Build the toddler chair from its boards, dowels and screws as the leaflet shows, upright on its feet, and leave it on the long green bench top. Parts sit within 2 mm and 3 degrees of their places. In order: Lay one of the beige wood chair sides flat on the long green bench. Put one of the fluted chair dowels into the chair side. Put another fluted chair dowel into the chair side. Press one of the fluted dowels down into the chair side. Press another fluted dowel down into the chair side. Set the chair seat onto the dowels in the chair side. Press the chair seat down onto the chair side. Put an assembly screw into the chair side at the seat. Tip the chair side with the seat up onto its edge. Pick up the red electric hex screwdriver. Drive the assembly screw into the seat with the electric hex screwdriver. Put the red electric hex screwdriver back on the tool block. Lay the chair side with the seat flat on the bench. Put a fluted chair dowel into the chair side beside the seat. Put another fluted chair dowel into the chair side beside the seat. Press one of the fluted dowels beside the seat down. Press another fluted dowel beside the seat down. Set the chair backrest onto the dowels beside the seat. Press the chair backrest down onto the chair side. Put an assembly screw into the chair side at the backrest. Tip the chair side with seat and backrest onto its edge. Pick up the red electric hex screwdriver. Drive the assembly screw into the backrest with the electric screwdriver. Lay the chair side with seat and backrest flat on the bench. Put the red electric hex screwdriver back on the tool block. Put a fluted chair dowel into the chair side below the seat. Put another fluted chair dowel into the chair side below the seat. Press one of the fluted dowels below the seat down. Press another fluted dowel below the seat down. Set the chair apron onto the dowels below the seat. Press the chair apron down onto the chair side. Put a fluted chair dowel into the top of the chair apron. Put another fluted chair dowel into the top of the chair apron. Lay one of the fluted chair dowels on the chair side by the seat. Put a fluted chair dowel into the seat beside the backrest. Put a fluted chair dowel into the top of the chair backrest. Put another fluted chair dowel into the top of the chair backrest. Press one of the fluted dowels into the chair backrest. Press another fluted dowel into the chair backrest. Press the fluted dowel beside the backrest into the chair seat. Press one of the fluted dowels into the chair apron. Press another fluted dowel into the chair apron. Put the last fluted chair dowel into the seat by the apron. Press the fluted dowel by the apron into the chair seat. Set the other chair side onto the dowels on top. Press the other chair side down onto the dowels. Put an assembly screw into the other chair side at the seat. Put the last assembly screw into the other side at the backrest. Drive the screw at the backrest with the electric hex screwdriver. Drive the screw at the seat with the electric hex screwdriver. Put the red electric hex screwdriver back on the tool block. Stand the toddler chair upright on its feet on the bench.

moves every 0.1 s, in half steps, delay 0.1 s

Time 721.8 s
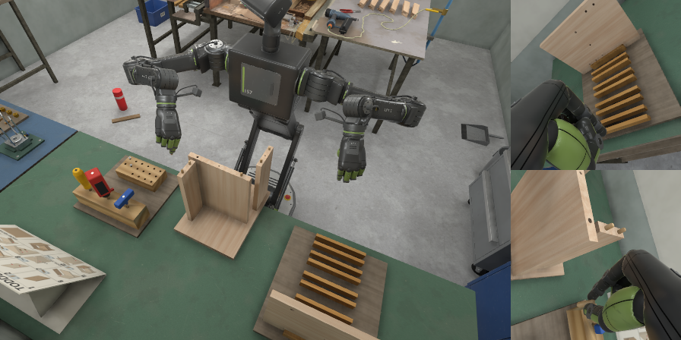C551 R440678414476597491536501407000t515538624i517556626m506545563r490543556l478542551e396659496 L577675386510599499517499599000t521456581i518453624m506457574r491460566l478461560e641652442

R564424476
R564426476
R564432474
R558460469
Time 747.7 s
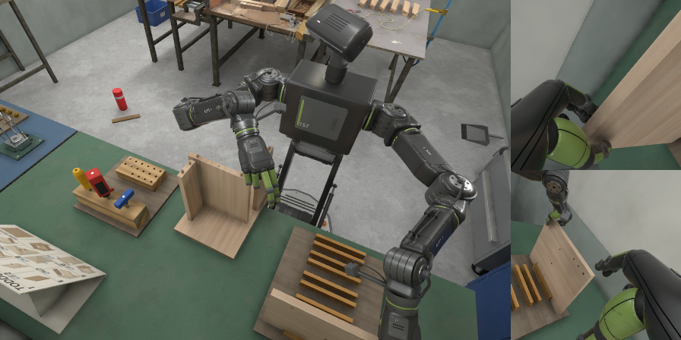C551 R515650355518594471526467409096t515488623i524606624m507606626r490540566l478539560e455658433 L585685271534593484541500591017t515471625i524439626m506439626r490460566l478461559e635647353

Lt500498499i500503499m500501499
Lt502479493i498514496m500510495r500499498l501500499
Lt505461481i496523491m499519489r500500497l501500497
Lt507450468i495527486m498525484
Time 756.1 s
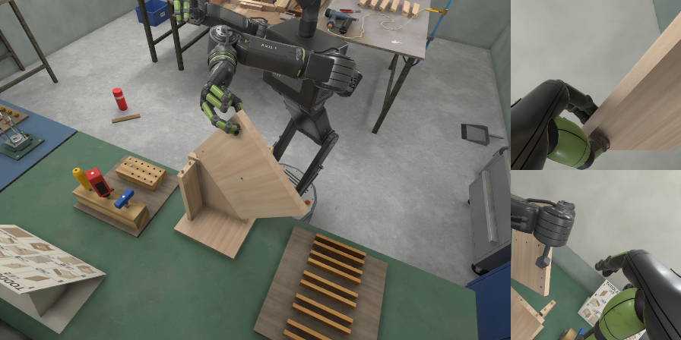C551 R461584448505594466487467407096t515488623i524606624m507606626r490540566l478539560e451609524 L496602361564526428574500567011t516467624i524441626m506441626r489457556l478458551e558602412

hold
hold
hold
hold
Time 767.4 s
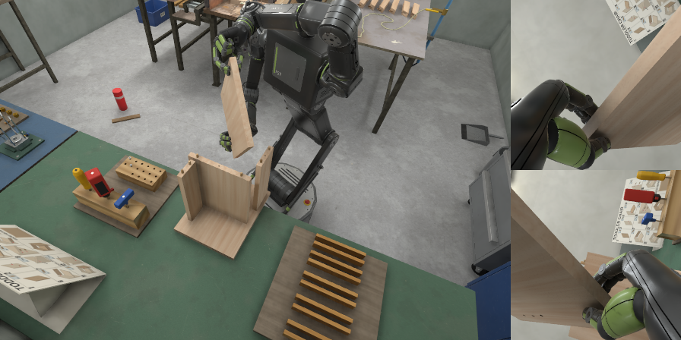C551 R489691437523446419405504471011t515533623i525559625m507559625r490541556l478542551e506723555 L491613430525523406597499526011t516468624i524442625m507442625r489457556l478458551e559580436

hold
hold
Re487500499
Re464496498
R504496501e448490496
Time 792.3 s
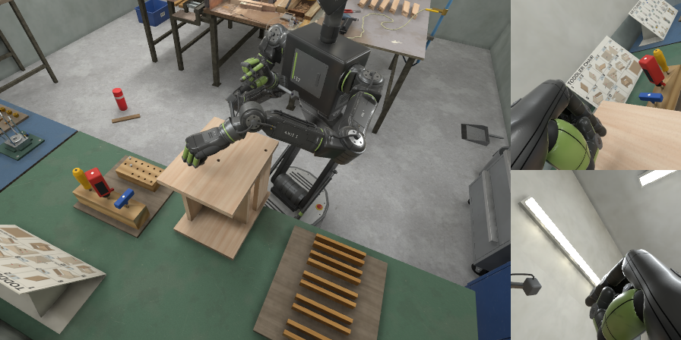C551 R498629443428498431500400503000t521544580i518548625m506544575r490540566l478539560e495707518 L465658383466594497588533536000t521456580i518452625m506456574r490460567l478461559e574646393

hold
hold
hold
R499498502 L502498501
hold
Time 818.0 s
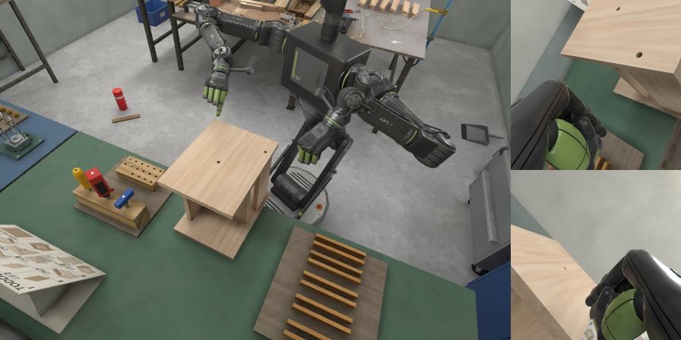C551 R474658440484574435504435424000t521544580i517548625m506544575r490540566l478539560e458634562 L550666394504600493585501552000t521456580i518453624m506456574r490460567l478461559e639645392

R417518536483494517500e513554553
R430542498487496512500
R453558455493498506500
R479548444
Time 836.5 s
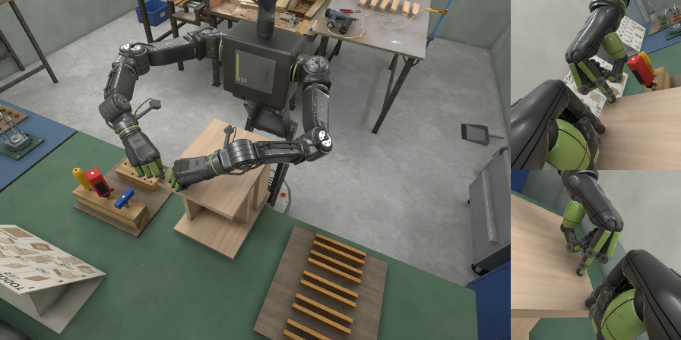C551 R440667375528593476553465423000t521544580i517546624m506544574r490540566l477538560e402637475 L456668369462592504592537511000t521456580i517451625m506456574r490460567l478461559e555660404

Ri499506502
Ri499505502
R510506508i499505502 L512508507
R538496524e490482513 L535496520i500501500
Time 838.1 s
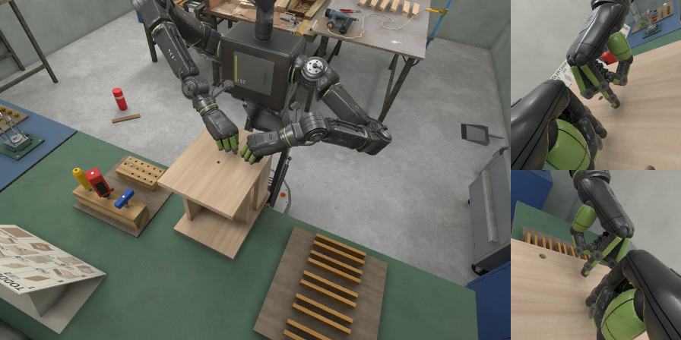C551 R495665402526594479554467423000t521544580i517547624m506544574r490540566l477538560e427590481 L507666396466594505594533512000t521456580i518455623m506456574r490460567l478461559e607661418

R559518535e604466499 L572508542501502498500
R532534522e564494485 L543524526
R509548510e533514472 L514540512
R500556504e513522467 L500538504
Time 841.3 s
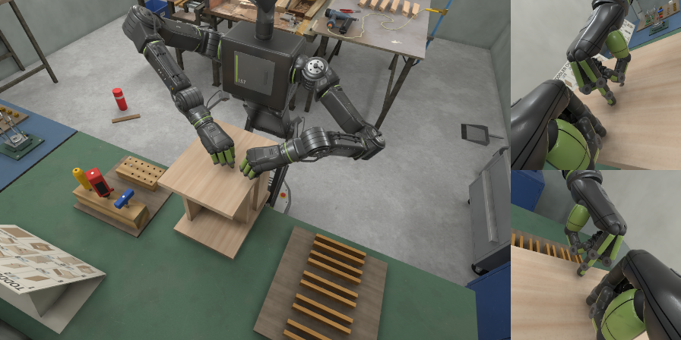C551 R489666390528593476553464423000t521544580i517550625m506544574r490540566l477538560e418605473 L503667384465593504593535511000t521456580i517453624m506456574r490460567l478461559e602664415

R432494572501500503500e440504564 L430494573501500498500i500499500
R432496568e438512568 L431496569
R435496566504500501500i500499500e438526570 L433498566503500499500i500497501
R433500566504500501500e438536574 L433500566
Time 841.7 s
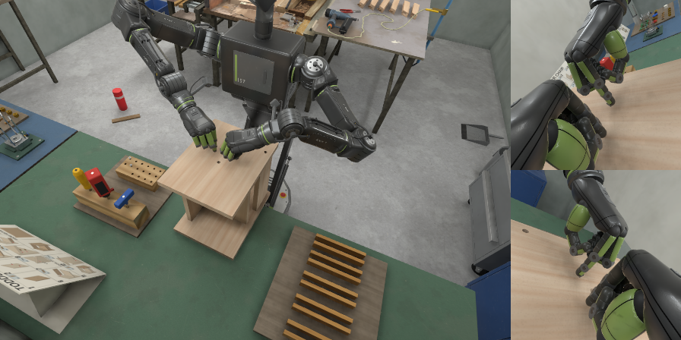C551 R474665404527593476553465423000t521544580i517549625m506544574r490540566l477538560e406604488 L488666399466594505594533511000t521456580i518454624m506456574r490460567l478461559e594664411

R439504560e446538569 L439506560
R449512551501498503500 L449512551500502500500
R470528533 L470528533
R490540515502500501500 L490542513500500500500
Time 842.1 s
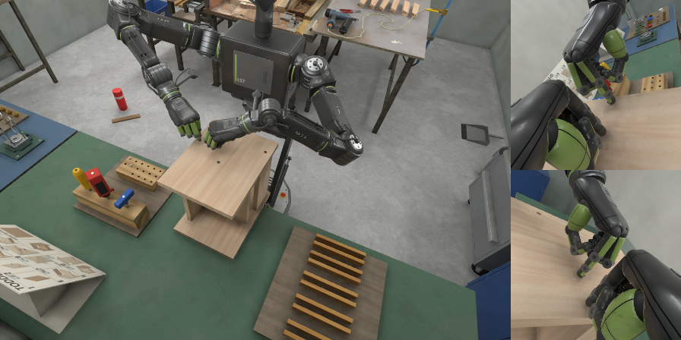C551 R462667416526594477554466423000t521544580i517547624m506544574r490540566l477538560e394611503 L476668410466594506594533511000t521456580i518452625m506456574r490460567l478461559e583665407

R501540503 L504548506i500501500
R499542497 L503550508
R498544495i500501500 L499552508i500502499
R497502497500500500500 L494500493501500498500
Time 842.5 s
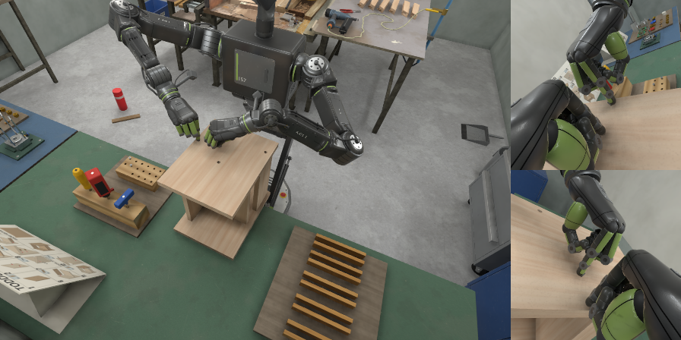C551 R461668416527593475553464423000t521544580i517547624m506544574r490540566l477538560e392614505 L476668411463593504592536511000t521456580i517450625m506456574r490460567l478461559e583667408

hold
R498502495i500502501 Li500501500
Ri499503501
Li500499501
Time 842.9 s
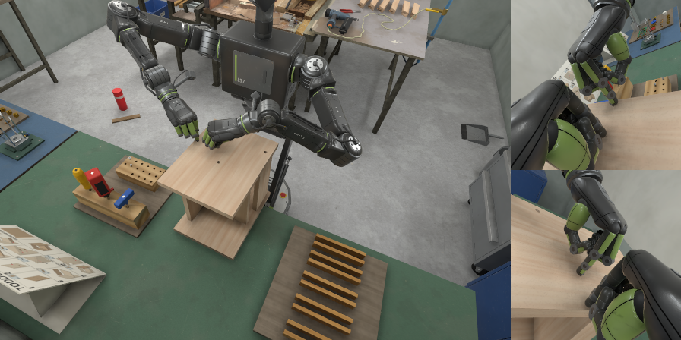C551 R461667416528593475553463424000t521544580i518547624m506544574r490540566l477538560e392614505 L475668410463593504593536511000t521456580i517453624m506456574r490460567l478461559e583666408

R495490502497502501500 L503490503500500500500
R480464503490504503500 L502466505
R461456495480508503500 L504454506
R445482487471510503500i500499500 L503468508
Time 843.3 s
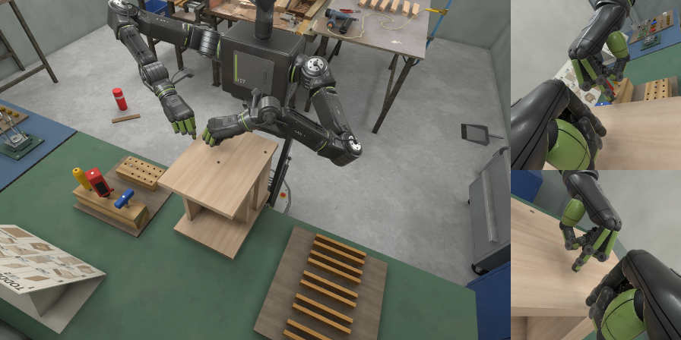C551 R457663415526592469552460424000t521544580i517548625m506544574r490540566l477538560e391614508 L475664410464593504593536511000t521456580i517453624m506456574r490460567l478461559e582665407

R444512479471510501500 L502488505
R461520480478506500500e494510504
R478520485484504502500e487536499
R484518485487504501500e480564501
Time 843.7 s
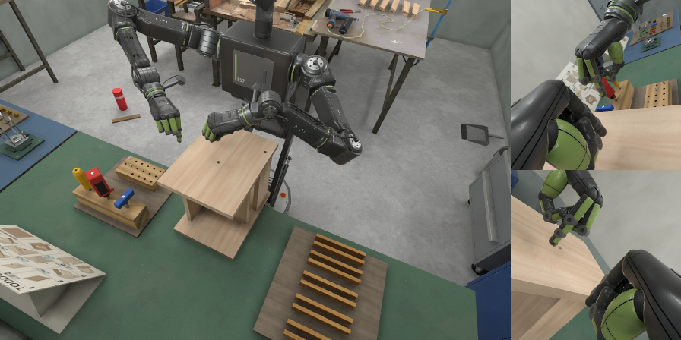C551 R447665411522585452548447430000t521544580i517547624m506544574r490540566l477538560e389616513 L475661411464593504593536511000t521456580i518453624m506456574r490460567l478461559e581663406

R478518485485506500500e480580503
R474518483484506502500e483578504
R470522479480506503500
R465530473478508502500
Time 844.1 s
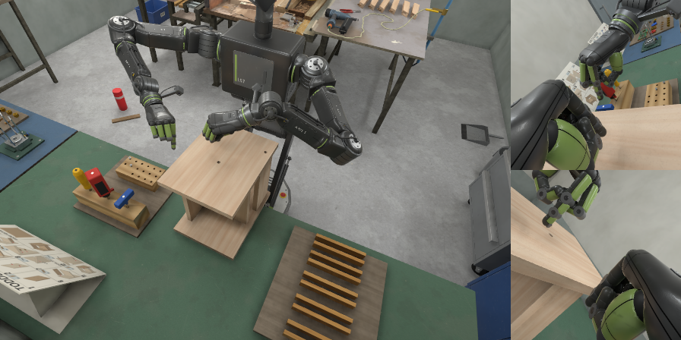C551 R442669406519579442546440434000t521544580i517547624m506544574r490540566l477538560e385630514 L476662411464593504593536511000t521456580i518453624m506456574r490460567l478461559e581663406

R461534469476510501500
R459536468473510502500
R458536470473510502500
R468528478478508500500
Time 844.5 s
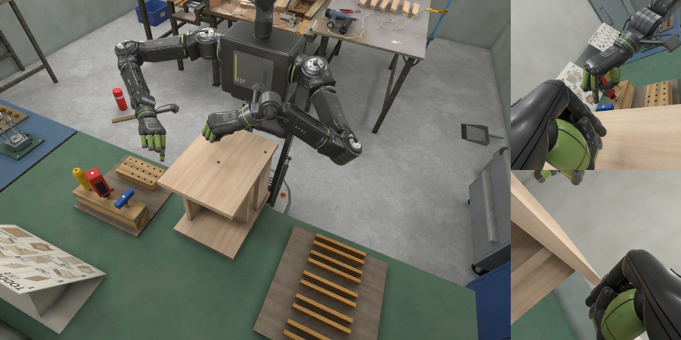C551 R432676399513568428543430442000t521544580i517547624m506544574r490540566l477538560e385653515 L476662411464593504593536511000t521456580i518453624m506456574r490460567l478461559e581663406

R485514490489504500500
hold
R504498501
hold
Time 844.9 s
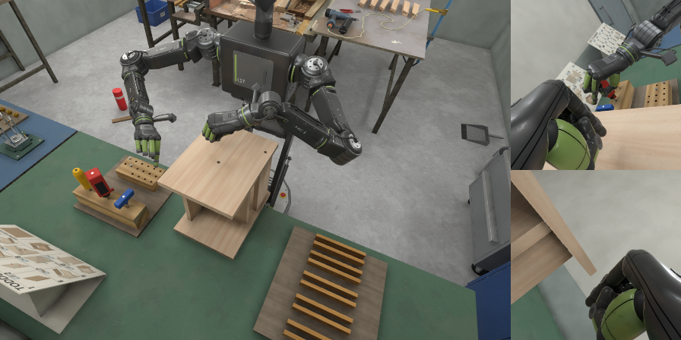C551 R429679396511562423541426446000t521544580i517547624m506544574r490540566l477538560e387664516 L475662411464593504593536511000t521456580i518453624m506456574r490460567l478461559e581663406

hold
hold
R504498501
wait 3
R525462486508498501500 L518492462
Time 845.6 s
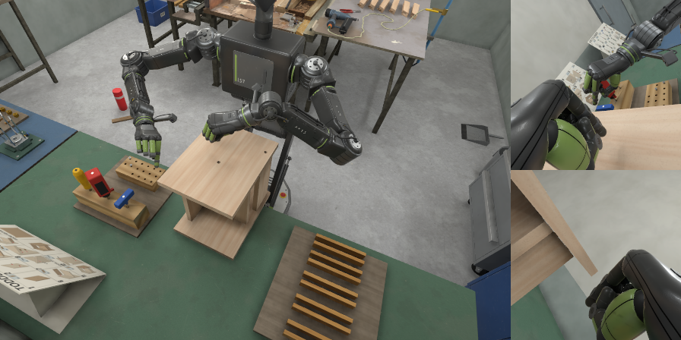C551 R429679396511563423541426446000t521544580i517547624m506544574r490540566l477538560e387665516 L476662411464593504593536511000t521456580i518453624m506456574r490460567l478461559e581663406

R546428471515494500500e493414441 L535486424501500498500
R559412466520492499500e499388433 L546486402
R561416466523492501500e510378433 L547492400501500498500e510496502
R559414466523494501500e524368434 L543498403e506492500
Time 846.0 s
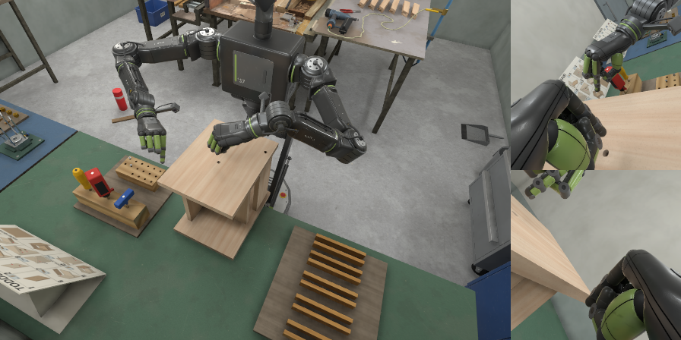C551 R438666390515571431543433440000t521544580i517547624m506544574r490540566l477538560e386650506 L482660395465593505593535511000t521456580i518453624m506456574r490460567l478461559e585662407

R557414465522494500500e538380433 L542502405
R566428460524494499500e544424427 L542506405501500498500
R579448454527492498500e553458416 L541506404
R585480448527490498500 L541506404499500497500
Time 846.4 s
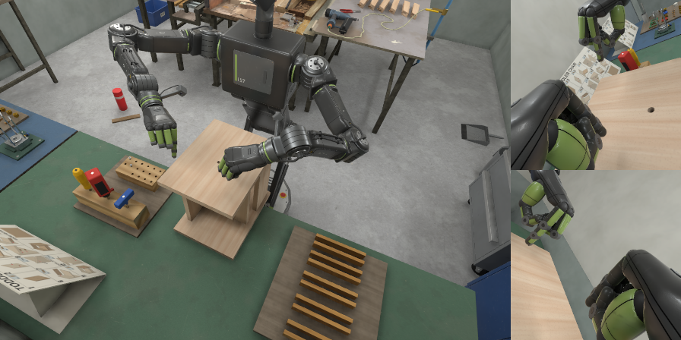C551 R452650382519582446547444431000t521544580i517547624m506544574r490540566l477538560e393627492 L491660373465594506593534511000t521456580i518453624m506456574r490460567l478461559e586660407

R586508446527492498500 L540508411499500497500
R585530450527492498500 L524504445
R581540453525492497500 L509502482
R577546453522492498500e583528421
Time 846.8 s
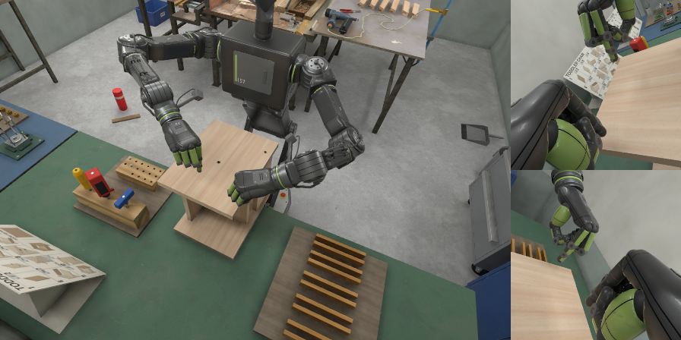C551 R471654371523591466551459425000t521544580i517547624m506544574r490540566l477538560e407626472 L498662357466594506594533511000t521456580i518453624m506456574r490460567l478461559e581658405

R572544454520494497500e588528430
R548528472513496499500 L498496506
hold
R497498503
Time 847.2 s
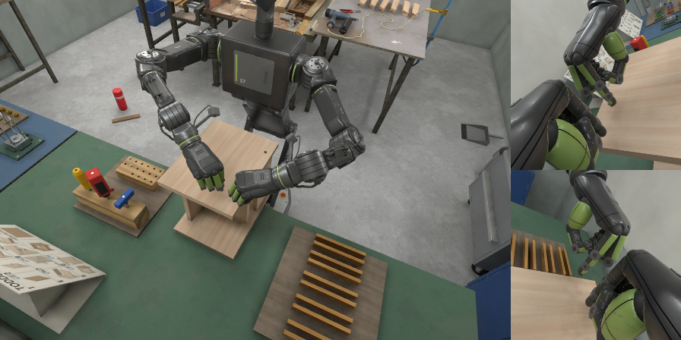C551 R484662363526594480555468422000t521544580i517547624m506544574r490540566l477538560e424631458 L498662357466594506594533511000t521456580i518453624m506456574r490460567l478461559e581658405

hold
hold
hold
hold
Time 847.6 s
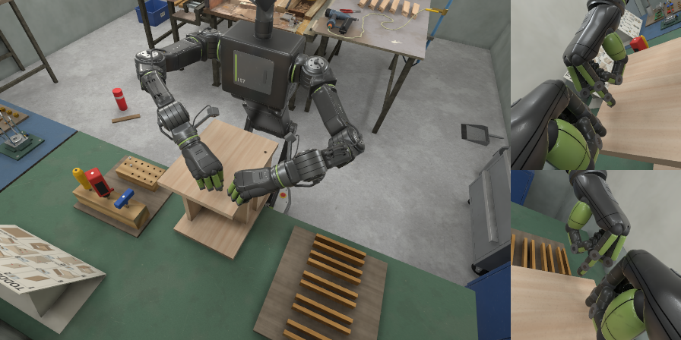C551 R483662363526594479554468422000t521544580i517547624m506544574r490540566l477538560e424631458 L497662358466594506594533511000t521456580i518453624m506456574r490460567l478461559e581658405

R498498506
hold
hold
hold
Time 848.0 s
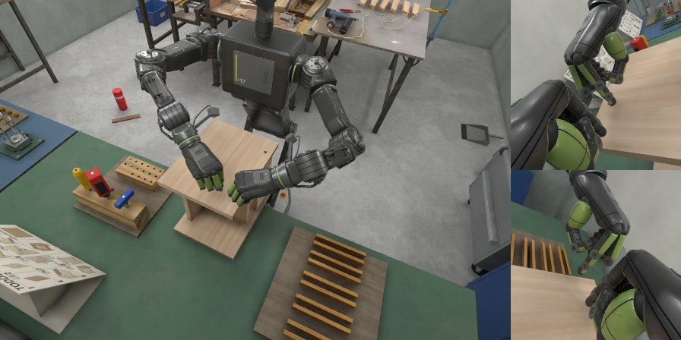C551 R483662363526594479554468422000t521544580i517547624m506544574r490540566l477538560e423631458 L498662357466594506594533511000t521456580i518453624m506456574r490460567l478461559e581658405

hold
R500526504 L499522502
R500552504 L499548502
R499560504 L499556502
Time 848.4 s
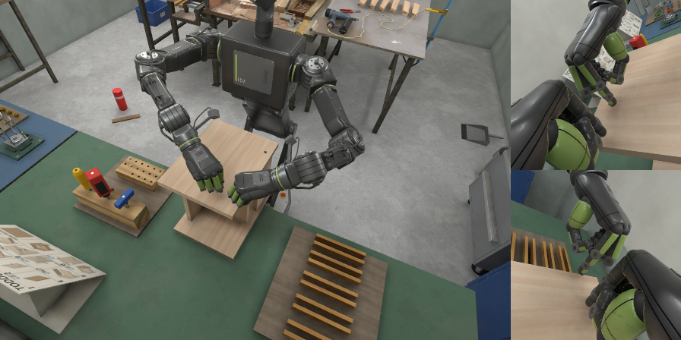C551 R484666363526594479554468422000t521544580i517547624m506544574r490540566l477538560e423632458 L498665358466594506594533511000t521456580i518453624m506456574r490460567l478461559e581659405

R497554503 L501546503
R496560500 L500548504
R496560494i500501500 L498550506
R497562490i500499500 L496550505i500502499
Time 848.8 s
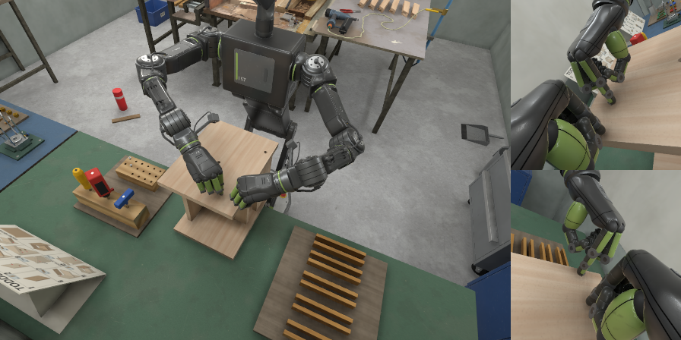C551 R483668364528593475553464423000t521544580i517549625m506544574r490540566l477538560e422636458 L499668358463593503593536511000t521456580i517449625m506456574r490460567l478461559e583662407

R496564488i500499500 L494552504
R498564495 L490552498i500503499
R499564502 L486550492i501506498
R501562507i500502501e498506499 L485550490i501506498
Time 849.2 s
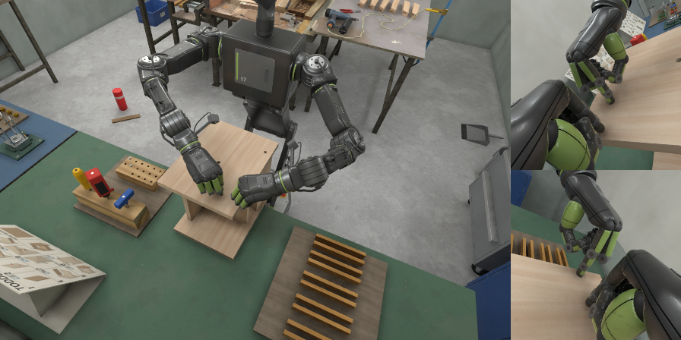C551 R483668364528593475553463423000t521544580i517548624m506544574r490540566l477538560e423637458 L499668359462592504592537511000t521456580i516447626m506456574r490460567l478461559e583663407

R506562507e497506503 L486552486i501505499
R505562498e507510494 L495552491
R504560489i501495499 L501552498i500502500
R504560489510498506500i501494498 L504554500
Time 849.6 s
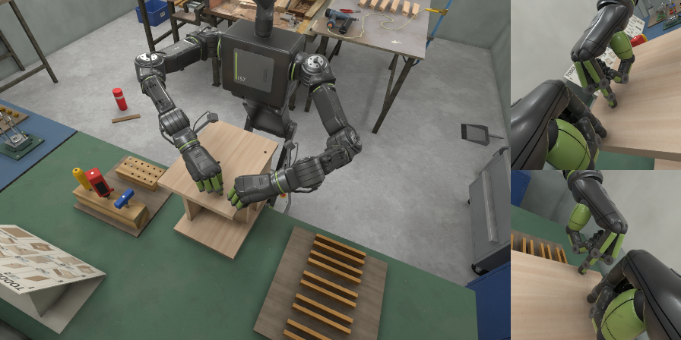C551 R483668365528592474552463423000t521544580i517553626m506544574r490540566l477538560e421636459 L497668358463593504592537511000t521456580i518454624m506456574r490460567l478461559e581662406

Ri501494498 L499552497
Ri500497499 Li500502499
R497504492500500500500 L497504490500500500500
L499504491
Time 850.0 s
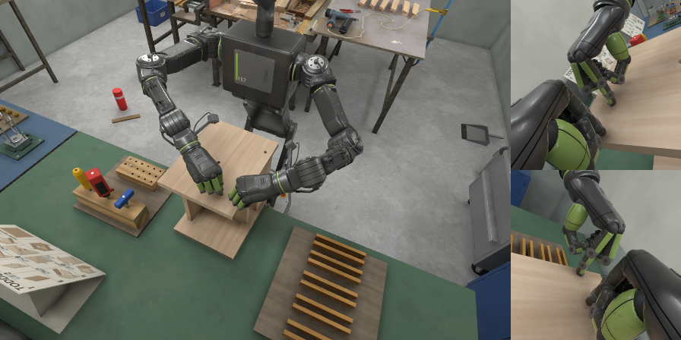C551 R483668364528592475552463423000t521544580i517549625m506544574r490540566l477538560e422636458 L498668358463593504592537511000t521456580i517452624m506456574r490460567l478461559e582663406

Ri500498499 Li500501500
Ri500499500 Li500501500
Ri500502501
R501506509i500499500 L499506508501500498500i500499500
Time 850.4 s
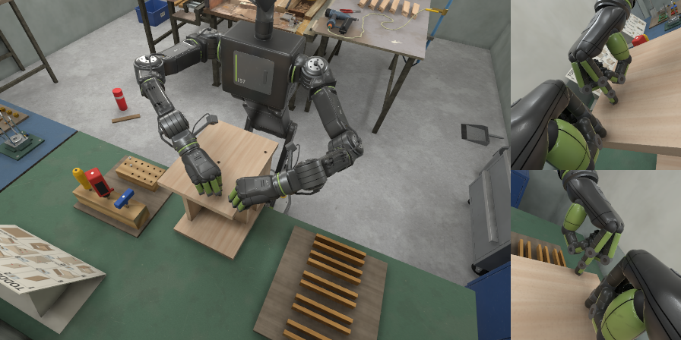C551 R483667362529592474552462423000t521544580i518545624m506544574r490540566l477538560e421636459 L498668357462592504592538511000t521456580i517454624m506456574r490460567l478461559e582663406

R495496535i500501500 L490496537
R489484571504498501500i500501500e452464539 L482484572501500496500
R479480600i500499500 L475482600i500502500
R472484612502500501500i500501501 L471486611i500501500
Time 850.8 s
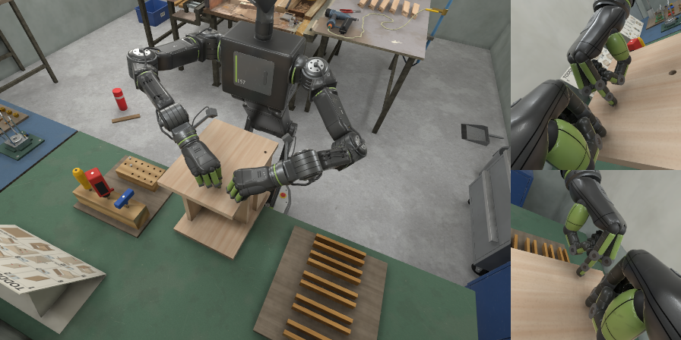C551 R481666371528593476553464423000t521544580i518547624m506544574r490540566l477538560e416632464 L495666366463593505593536511000t521456580i518453624m506456574r490460567l478461559e585664407

R470492613 L471494611501502498500i500500501
R472496607504498501500e445472573 L470498607i500498501e515500506
R473498605 L471500605
R473498605504498501500 L471498605501500498500
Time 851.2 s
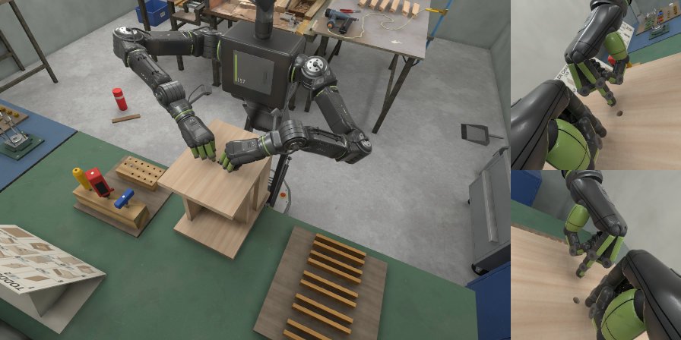C551 R475665395527593477553465423000t521544580i518546624m506544574r490540566l477538560e402624480 L489666389465593505593535511000t521456580i518453624m506456574r490460567l478461559e591665410

R474498608 L472498607501502496500
R474496608e461494588 L472496607
R473500604503500503500 L472502603503500499500
R477508594 L475510594503500499500
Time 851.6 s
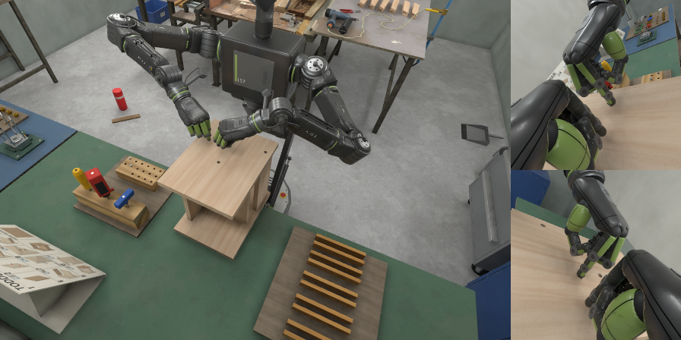C551 R469665417527594477553466423000t521544580i518546624m506544574r490540566l477538560e392621498 L483666412466594505594533511000t521456580i518452625m506456574r490460567l478461559e589665409

R486528561504498501500 L485528559
R495544524 L496544522
R500538500 L505544504
R500538496i499502501 L507544505502502494500
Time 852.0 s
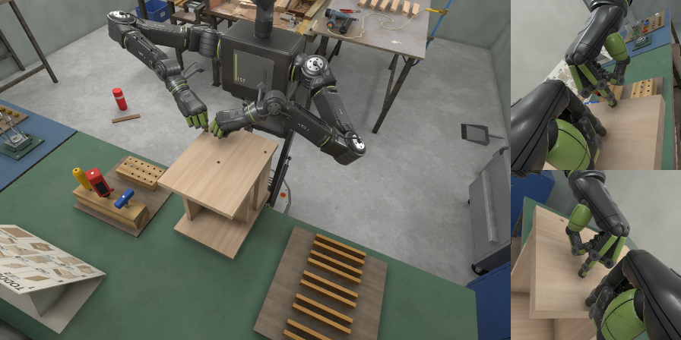C551 R467668427527594477554466423000t521544580i518547624m506544574r490540566l477538560e388624509 L480668422465593505593534511000t521456580i517453624m506456574r490460567l478461559e586667409

R498540495 L502546505i500501500
R495544491 L498548506
R496502494500500500500 L496502494500500500500
Li501505499
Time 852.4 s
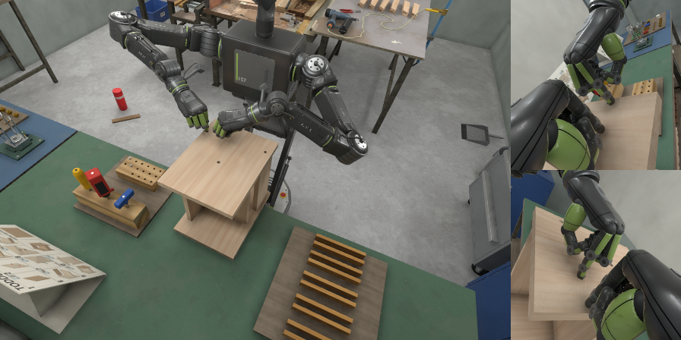C551 R467668427527593476554465423000t521544580i518545624m506544574r490540566l477538560e387625509 L482669423463593504593536511000t521456580i516447626m506456574r490460567l478461559e588668410

Li501507498
Ri500501500
Ri500501500
hold
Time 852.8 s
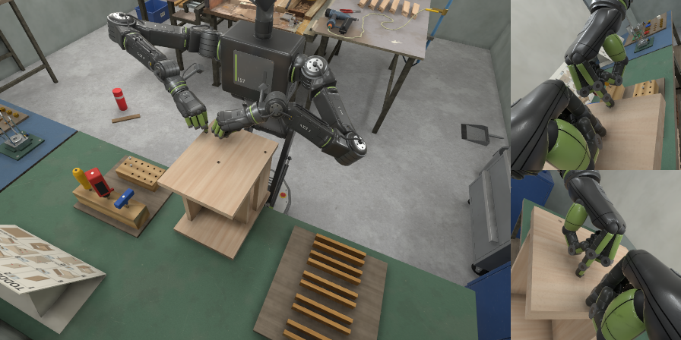C551 R466668426528593476554464423000t521544580i517548624m506544574r490540566l477538560e387626510 L481668422463593504592537511000t521456580i517453624m506456574r490460567l478461559e587668410

R490494481502500501500i499503501 L491496479
R479480457i499504501 L477482450501500496500
R467478431i500499500 L463480425
R458488416501502503500e512506453 L459488415501500498500i500499500
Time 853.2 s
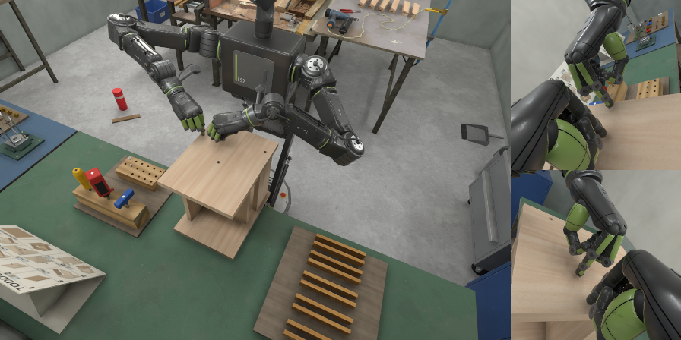C551 R463665420528593477554465423000t521544580i517551625m506544574r490540566l477538560e388626507 L477666415464593505593535511000t521456580i518454624m506456574r490460567l478461559e584667408

R456496411e515510448 L458496412i500498501
R458496412 L458498412498500499500i500498501
R457498414500500500500 L458498412498500499500i500498501
R455500413 L456498411499500497500
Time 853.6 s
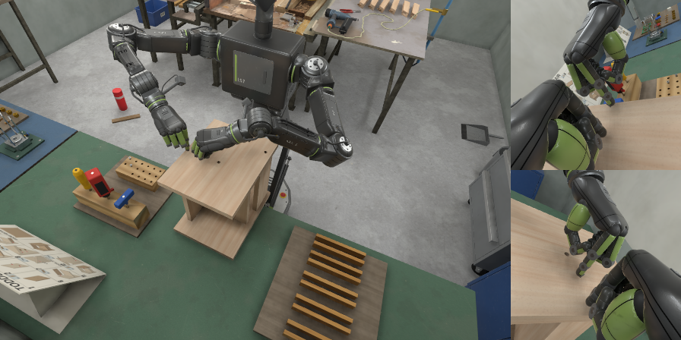C551 R453665401527594478554467423000t521544580i517548625m506544574r490540566l477538560e391628497 L468666395466594506594534511000t521456580i518453624m506456574r490460567l478461559e574664405

R455500413501502503500e531522433 L456498411
R455500413e538514431 L456500411
R463506425 L464508423500498500500i499499500
R471520443 L474520442
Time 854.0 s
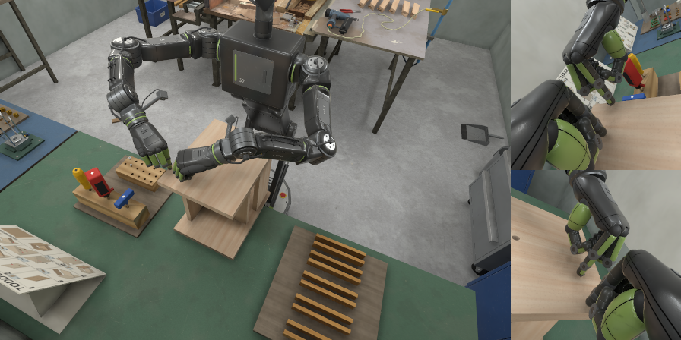C551 R443665381527594479554468422000t521544580i517548625m506544574r490540566l477538560e397633483 L458666375467594506594532510000t521456580i518453624m506456574r490460567l478461559e560660404

R485534468 L487534469498500499500
R496546490 L498550488i500498501
R495556496 L503558497i500498501
R495558491506500502500 L501562498i500497501
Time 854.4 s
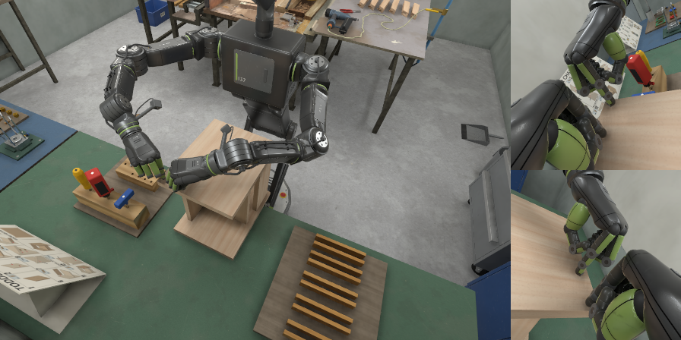C551 R441667376527593476553465423000t521544580i517548625m506544574r490540566l477538560e401638476 L455668370464593505593535510000t521456580i517453624m506456574r490460567l478461559e553660404

R494560487 L498562499i500498501
R493562486 L496564500504500491500
R493508491502500501500 L492508488501500498500
Ri499504501 Li500503499
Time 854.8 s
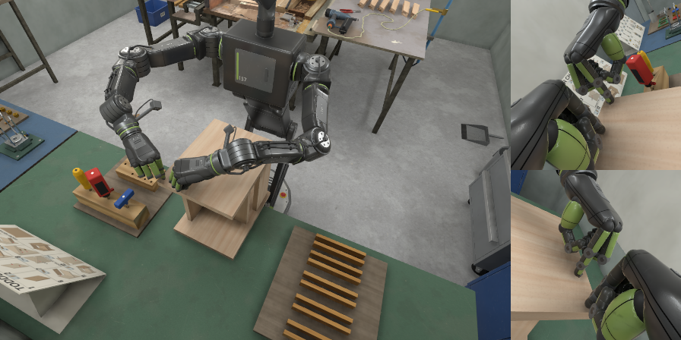C551 R441667375528593476553464423000t521544580i518545624m506544574r490540566l477538560e402640475 L457668371463593504593536511000t521456580i517448626m506456574r490460567l478461559e554661404

R493508491i499503501 Li500503499
Li500501499
Ri500501500 Li500501500
R504506510i500503501 L508508507
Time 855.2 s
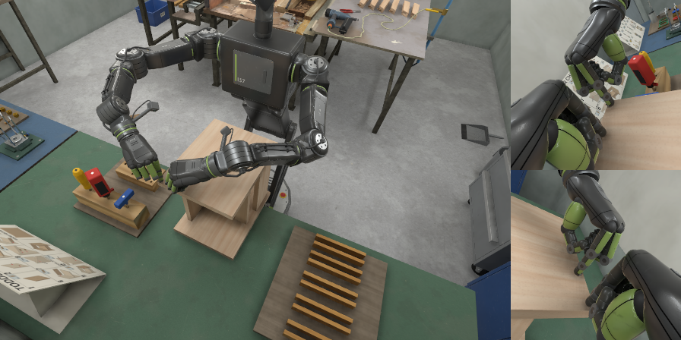C551 R440667374529593476553464423000t521544580i517548625m506544574r490540566l477538560e402639476 L454668369463593505593536510000t521456580i517453624m506456574r490460567l478461559e553660404

R519494538i500501500 L519496533i500501500
R537486569e465476549 L532486565i500501500
R546484590i499500500e462466562 L543484586501500498500
R548486595i500498500 L546488594
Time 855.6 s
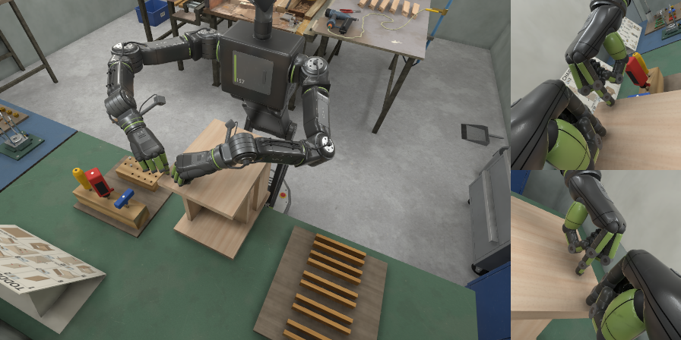C551 R444666383528593477553465423000t521544580i517549625m506544574r490540566l477538560e397637482 L459667377464593504593535511000t521456580i517453624m506456574r490460567l478461559e559662404

R549494593502500501500 L546496594e558510506
R546496590i500498499 L546496590503500499500
R545498587504498501500 L545498587503500497500
R544502584 L543500586
